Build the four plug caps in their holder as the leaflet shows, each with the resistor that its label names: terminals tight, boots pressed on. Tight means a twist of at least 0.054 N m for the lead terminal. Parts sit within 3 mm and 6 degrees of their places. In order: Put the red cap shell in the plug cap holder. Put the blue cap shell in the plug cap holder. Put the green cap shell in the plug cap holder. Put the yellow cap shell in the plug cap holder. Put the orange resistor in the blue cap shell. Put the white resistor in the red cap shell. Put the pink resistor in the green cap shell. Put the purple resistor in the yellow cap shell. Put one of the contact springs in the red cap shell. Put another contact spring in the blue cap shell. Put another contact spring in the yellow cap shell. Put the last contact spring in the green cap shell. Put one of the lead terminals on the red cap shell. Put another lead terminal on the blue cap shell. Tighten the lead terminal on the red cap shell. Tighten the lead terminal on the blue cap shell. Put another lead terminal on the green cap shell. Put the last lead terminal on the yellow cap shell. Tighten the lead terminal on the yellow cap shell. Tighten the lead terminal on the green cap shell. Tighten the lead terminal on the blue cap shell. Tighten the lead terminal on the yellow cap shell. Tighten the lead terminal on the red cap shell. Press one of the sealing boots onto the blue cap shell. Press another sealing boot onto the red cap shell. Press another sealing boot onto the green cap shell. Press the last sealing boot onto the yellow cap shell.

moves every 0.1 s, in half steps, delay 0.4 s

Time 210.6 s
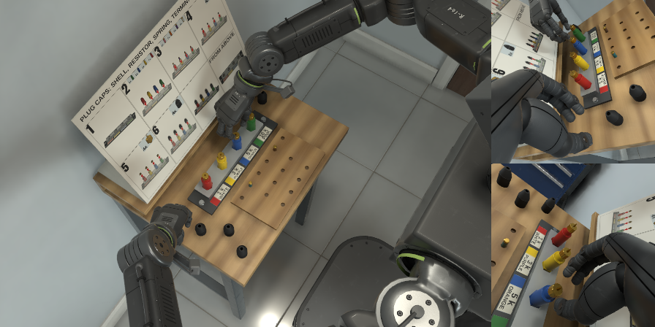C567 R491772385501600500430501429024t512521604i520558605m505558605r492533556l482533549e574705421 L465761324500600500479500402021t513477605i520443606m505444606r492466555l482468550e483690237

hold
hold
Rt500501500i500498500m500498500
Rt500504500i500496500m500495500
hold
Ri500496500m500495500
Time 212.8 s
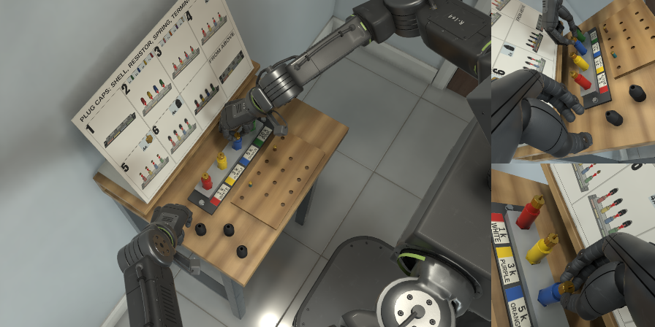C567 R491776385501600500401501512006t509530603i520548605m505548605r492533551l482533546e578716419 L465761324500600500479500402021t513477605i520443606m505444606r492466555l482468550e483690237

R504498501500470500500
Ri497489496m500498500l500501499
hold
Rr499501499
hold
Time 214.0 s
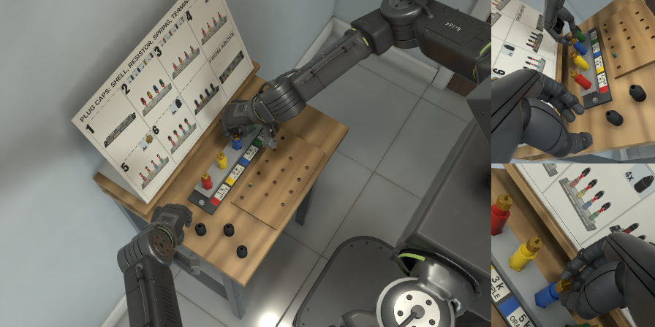C567 R491776385499600500403499526004t512530603i521551605m505542603r491535547l482536543e578717418 L465761324500600500479500402021t513477605i520443606m505444606r492466555l482468550e483690237

Rt501495501i499503500m500510501r500500502l501498502
Rt501496501m500509502r499500504l500499502
Rm500507502l500499504
Rm501504501
R503500500501474499500r500501503l501498503
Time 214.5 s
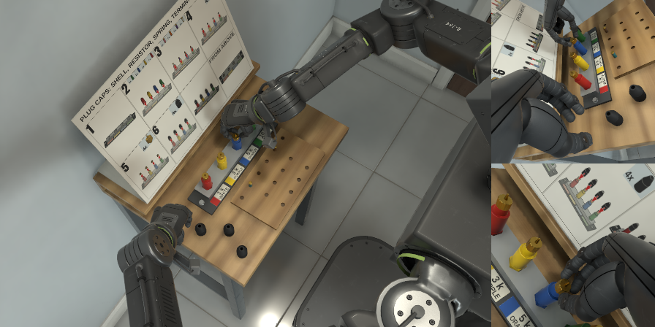C567 R491776385499600500403499526011t511526603i521554606m505547603r492534547l482535543e578717418 L465761324500600500479500402021t513477605i520443606m505444606r492466555l482468550e483690237

R503500500501436499500l501499503
R503500500501404499500r500500503
R504498501500388500500
R501496504499386501500l500500501
R498494507499388501500r500500501
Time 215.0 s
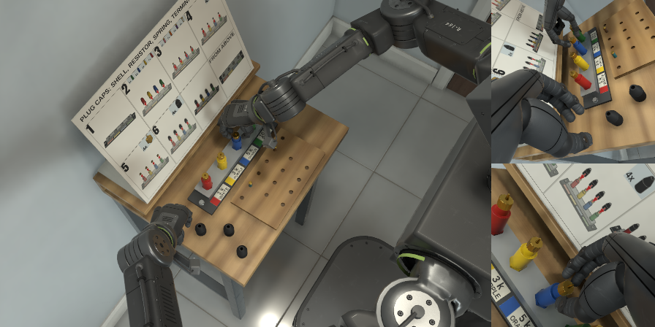C567 R491776385500600500402500519020t512523604i520556606m506556605r492534553l482533548e578715420 L465761324500600500479500402021t513477605i520443606m505444606r492466555l482468550e483690237

R496492504496404504500
R496492499496436504500
hold
hold
hold
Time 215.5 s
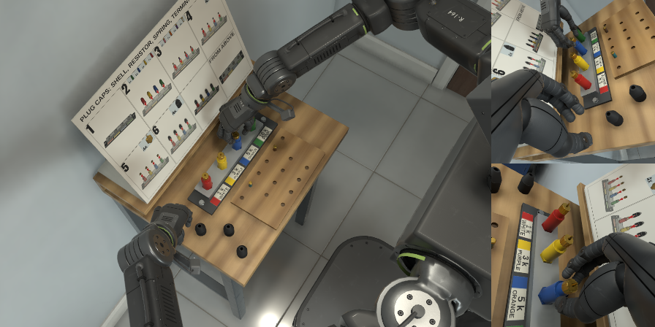C567 R492777385501600502417502444020t512523604i520556606m506556605r492534555l482533550e575707421 L465761324500600500479500402021t513477605i520443606m505444606r492466555l482468550e483690237

hold
R503498500t500501500i500497500m500498500
Rt500504500i500494500m500495500
Ri500494500
Rt500504500i500494500m500495500
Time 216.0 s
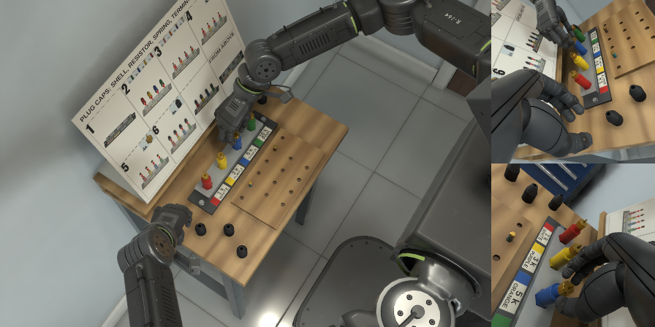C567 R491776385499600500430500428020t512523604i520556606m506556605r492534555l482533550e574709420 L465761324500600500479500402021t513477605i520443606m505444606r492466555l482468550e484690237

Rt500503500m500495500
Rt500504500i500498499
Rt501504499i499497499m499499499
Rt501509497i499495498m499497498r500500498l500500498
Rt501511496i499494498m499496497
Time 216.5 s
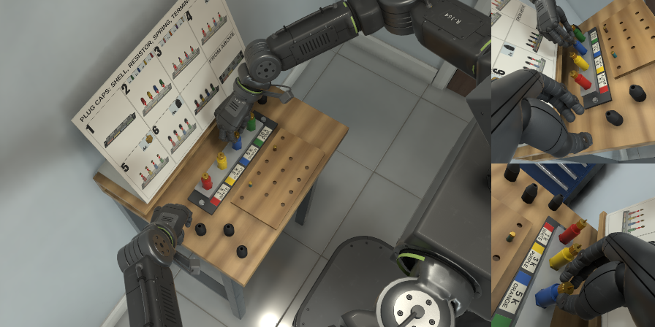C567 R491776385499600500430500428010t512527604i520549606m506550606r492534555l482533550e574709420 L465761324500600500479500402021t513477605i520443606m505444606r492466555l482468550e483690237

R503500500501528499500t501512496i499492497m500494497r500500498l501500498
R504500501501562499500r500500498l501500498
R506498500501590499500i498493498r500500498e520488514
R506498497499606501500t502512496i498493498m500493497r500500498l500500498
R504498496499614501500t504514496m499491497r500500498l500500498
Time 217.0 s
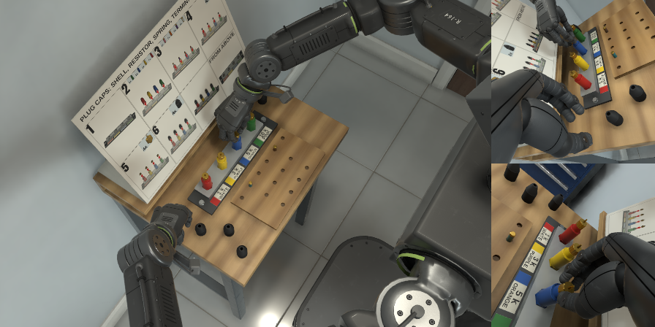C567 R491776385500600500428500431007t512529604i521548605m505549605r492534553l482533548e574708420 L465761324500600500479500402021t513477605i520443606m505444606r492466555l482468550e483690237

R500498500499618504500t507515495m499491496r500500498
R499496501500598506500r500500498l500500498
R500496503501562504500t509514495m500489495r500500498l500501498
R501498501501510501500
R501498501501462501500
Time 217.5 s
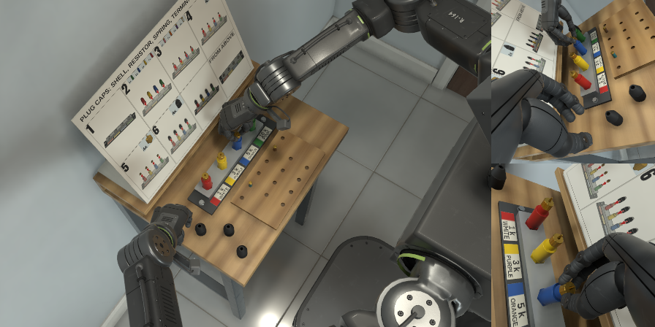C567 R492776384502600500400502496005t508530603i521545605m505551605r492534550l482533545e578711421 L465761324500600500479500402021t513477605i520443606m505444606r492466555l482468550e483690237

R503498503501450501500t510514495r500501499l500501499
R503496503500464503500
hold
R501498501500494500500i497493497r500501499
hold
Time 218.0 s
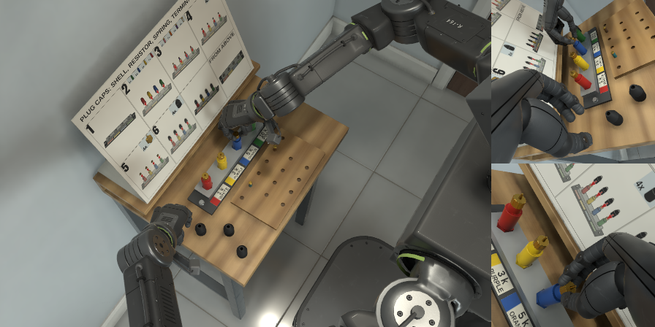C567 R491776385500600500400500504005t510530604i521545605m506551606r492534548l482534543e578714420 L465761324500600500479500402021t513477605i520443606m505444606r492466555l482468550e483690237

R503498500
Rt505510497i499495498m499492497e496492501
Rt501503499i500499499m500498499
Rt500499500i500501500m500501500
Rt500499500i500502500m500501500
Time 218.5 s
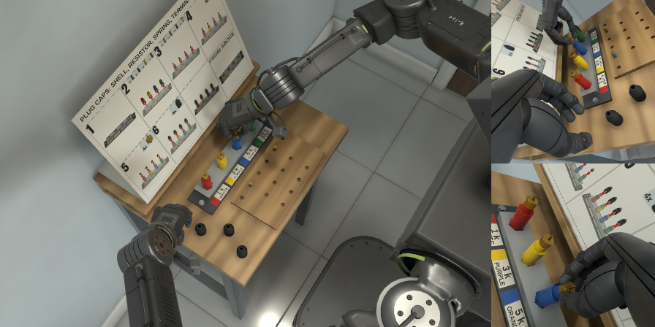C567 R491776385500600500400500497006t512530604i520546605m506550605r492535547l482535543e579713421 L465761324500600500479500402021t513477605i520443606m505444606r492466555l482468550e483690237

Rt500498500i500502500m500502500
R503498500t501498500i500503500m500502499
Rt501495500i500508500m500505499r500500501l500500501
Ri500508500m500504499r500499503l500499503
Ri500505500m500502500l500498505
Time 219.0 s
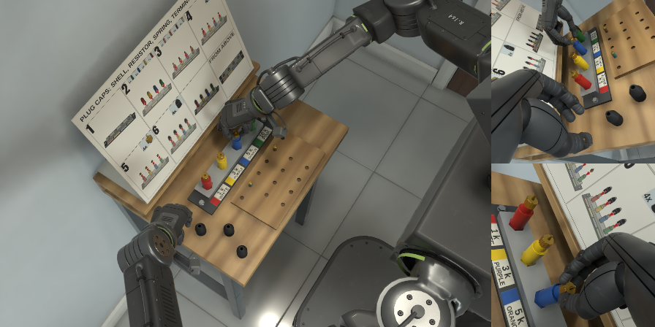C567 R491776385500600500400500497010t511527604i520548605m506553606r492535547l482535543e578712421 L465761324500600500479500402021t513477605i520443606m505444606r492466555l482468550e483690237

Rr500499506
R503500500500492500500l500500503
R504502499499456499500l500500502
R504502499500420497500r500500502l501500502
R501498504500398500500
